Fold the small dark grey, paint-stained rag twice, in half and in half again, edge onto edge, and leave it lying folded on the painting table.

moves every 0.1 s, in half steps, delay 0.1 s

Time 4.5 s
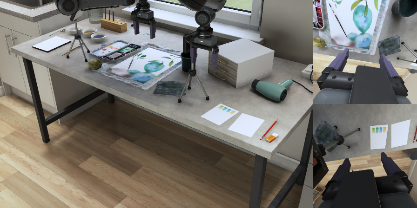C532 R544688622500600500579500438094e527591556 L477686707500600500579500438094e393631675

hold
L499500502
L495500504 B500499499
L490500507500498500500 B500497497
L488500509 B500496495
L486500512500498500500 B500494494
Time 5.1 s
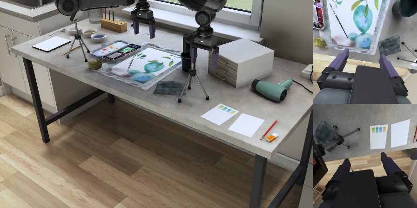C532 R544688621500600500578500438094e527591555 L477686707500600500579500438094e392631674

L480500517500496500500 B500493493
L476500519500496500500 B500492491
L472500521500496500500 B500491490
L469500522500496500500 B500490489
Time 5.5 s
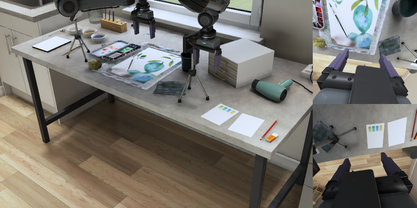C532 R547688616500600500577500436094e528591550 L477686707500600500579500438094e393632673

L467502523500496500500 B500489487
L463500528500494500500 B500488486
L460500531500494500500 B500487486
L457500532500494500500 B501486485
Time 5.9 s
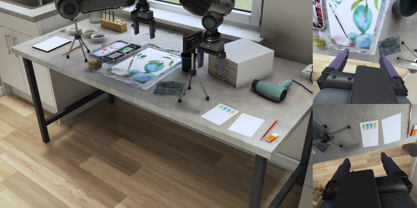C532 R550688607500600500575500433094e529591543 L477686707500600500579500438094e394634670

L455500533500494500500 B501485484
L454500535500492500500 B500485483
L453500534502492501500 B500484482
L449502535502494501500 B500484482
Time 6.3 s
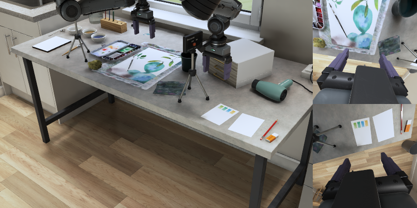C532 R555688596500600500571500430094e531591533 L477686707501600500579499439094e396635666

L451500536500494500500 B500484482
L449500538499492502500 B500484482
L449500538499492502500 B501483482
L451500537500492500500 B501483482
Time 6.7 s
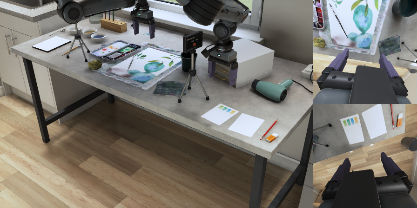C532 R559688583500600500567500426094e531591521 L477686707500600500579500439094e399636661

L451500535500492500500 B500483482
L449500535500494500500 B500484482
L450500536500494500500 B500485482
L455500536502492501500 B500485483
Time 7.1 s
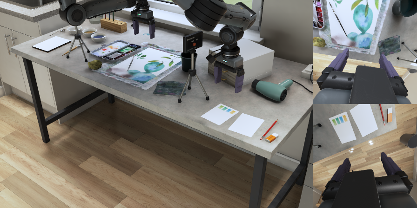C532 R563688570500600500563500422094e532591510 L477686707500600499579500438094e403637655

L455502533502492501500 B500485484
L458500532500494500500 B500486484
L462498530500494500500 B501487485
L463500528500494500500 B501488486
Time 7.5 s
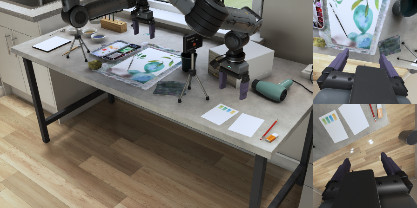C532 R565688558500600500559500419094e531591499 L477686707500600500579500439094e406637650

L464500527500496500500 B500488488
L468500522500496500500 B500489489
L472500519500496500500 B500491490
L476500519502496501500 B500492491
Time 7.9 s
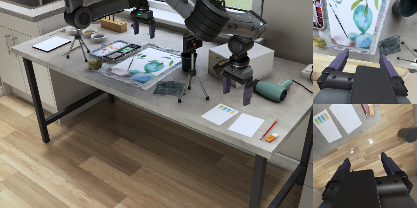C532 R567688549500600500556500417094e531591491 L477686707500600500579499438094e410637645

L479500518 B500493492
L483500513500498500500 B500494493
L488500511 B500496495
L489500507499498502500 B500497497
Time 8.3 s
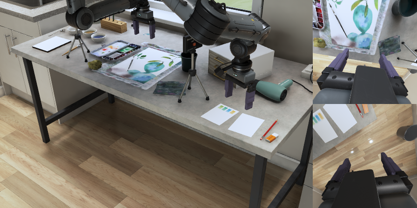C532 R568688543500600500554500416094e530591486 L477686707500600500579500438094e413637643

hold
L499500502
hold
hold
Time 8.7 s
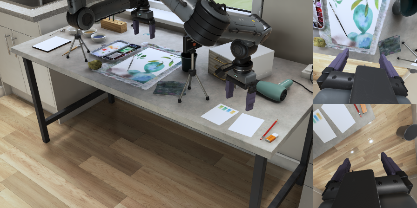C532 R568688541500600500553500415094e530591485 L477686707500600500579500438094e413637643

hold
hold
R500506500e500506500 L500506500e500506500
R500520500e500520500 L500520500e500520500
R498536499e500534500 L500536500e500534500
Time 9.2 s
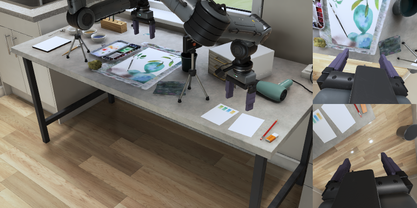C532 R568688542500600500553500415094e530591485 L477687707500600500579500438094e413638643

R498546499e499544502 L498546499e500540500
R500548500e499546502 L500548500e498540499
R502546501e499542502 L500546500e498540499
R500542500e500540500 L500540500e500540500
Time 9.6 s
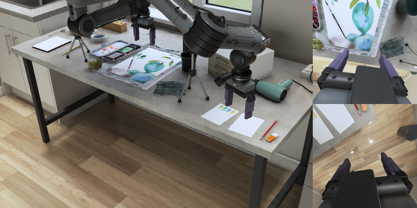C532 R568698541500600500553500415094e530600485 L477696707500600500579500438094e413646643

R499538502e500540500 L500538500e500540500
R500538500e500540500 L500538500e500540500
R500538500e500540500 L500538500e500540500
R500536500e501538498 L500536500e500540500
